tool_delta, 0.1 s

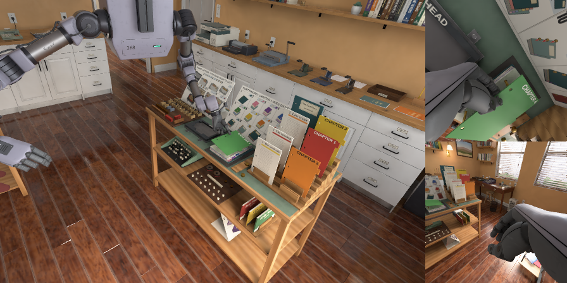R -515 559 640, 32 85 42, 91 -15 -39, 14, tips 15 32 124, 22 61 125, 5 61 125, -11 40 66, -27 38 60. L 169 800 1265, 65 29 -71, 15 -96 -25, 0, tips 15 -43 123, 21 -53 125, 5 -52 124, -12 -43 56, -28 -40 51. Base. Camera 867, 5 56 82, 100 -8 0

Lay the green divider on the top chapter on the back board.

R500500500500500500501t500500500i500500500m500500500r500500500l500500500 L500495502510500501500t505468482i499517491m500517489r500500500l500500500 B500500500
